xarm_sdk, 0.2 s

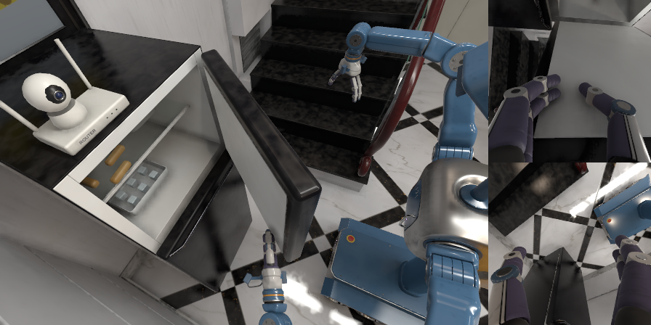R 522 -404 530, 0 0 -100, -86 50 0, 126, tips 0 -75 146, 12 74 147, -12 74 147. L 576 327 487, 46 -89 4, -2 4 100, 26, tips 0 22 145, 12 -21 147, -12 -21 147. Camera 466 538 1221, 34 -49 -80, -89 -44 -11
right.set_servo_cartesian([521.7, -404.2, 529.6, -179.9, 0.4, -120.3])
right.set_gripper_position(850)
right.move_thumb(0.0, -74.9, 145.6)
right.move_index(11.5, 73.7, 146.7)
right.move_middle(-11.5, 73.7, 146.7)
left.set_servo_cartesian([575.5, 326.9, 486.9, 87.5, 0.2, 27.4])
left.set_gripper_position(178)
left.move_thumb(0.0, 22.3, 145.3)
left.move_index(11.5, -21.3, 146.5)
left.move_middle(-11.5, -21.1, 146.7)

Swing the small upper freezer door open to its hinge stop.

right.set_servo_cartesian([521.6, -404.4, 529.5, -179.9, 0.4, -120.3])
right.move_index(11.5, 73.6, 146.8)
left.set_servo_cartesian([563.6, 277.0, 484.1, 87.7, 0.4, 23.8])
left.set_gripper_position(181)
left.move_thumb(0.0, 22.7, 145.0)
left.move_index(11.5, -21.8, 146.2)
